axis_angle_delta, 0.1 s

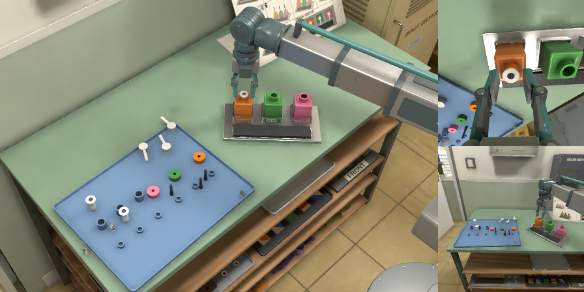R 724 194 111, -1 0 -100, -72 -70 1, 34. Base. Camera -8 992 1184, 46 -44 -77, -68 -73 1

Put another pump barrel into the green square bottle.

position: -0.1 0.6 1.6
